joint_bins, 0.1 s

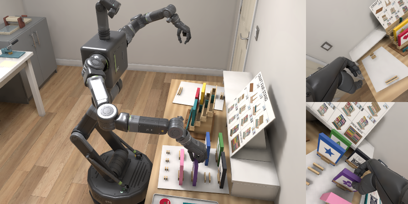R joints 65 55 -66 67 76 -50 0, 598 -424 139, 0 0 -100, 99 16 0, 11, tips 15 33 124, 24 59 126, 6 59 125, -10 42 57, -22 42 51. L joints 131 94 -105 118 85 -80 24, 370 430 360, 0 0 -100, -100 0 0, 16, tips 15 -31 124, 24 -62 126, 6 -63 125, -10 -40 66, -21 -39 60. Torso joints 374. Base. Camera 661 -1388 1128, -22 79 -57, 96 26 -1

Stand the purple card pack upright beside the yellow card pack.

133 129 129 132 127 121 131 0 128 128 128 128 128 128 128 128 128 128 128 128 128 128 128 128 128 128 128 128 128 128 42 128 128 128 128 128 128 128 128 128 128 128 128 128 128 128 128 128 128 128
